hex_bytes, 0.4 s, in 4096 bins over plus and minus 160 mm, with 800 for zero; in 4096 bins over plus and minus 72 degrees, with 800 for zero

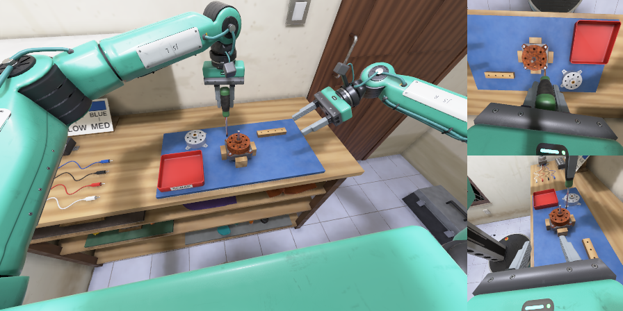R 209 346 418, -80 58 -14, -18 0 98, 60. L -27 315 483, 0 100 0, -100 0 -2, 29. Base. Head -10 50. Camera 548, 0 77 64, 100 0 0

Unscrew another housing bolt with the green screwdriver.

8008008008008008007397F88078BD7FF8119FDFFF800800800800800
